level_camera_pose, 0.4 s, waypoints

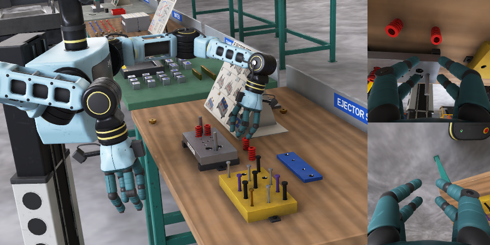R -148 501 957, 14 99 -1, 11 0 99, 22, tips 19 -19 131, 19 19 131, -19 19 131, -19 -20 131. L 131 605 1559, -35 93 -10, 29 1 -96, 31, tips 19 23 131, 19 -24 131, -19 -23 131, -19 23 131. Base. Camera 1521, -3 34 94, 100 8 0
R463625489514599499511500599022t500500500i500500500m500500500r500500500 L533651640465593490529501404031t500500500i500500500m500500500r500500500 B500500500

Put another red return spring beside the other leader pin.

L536657637466594492524501403030t500500499
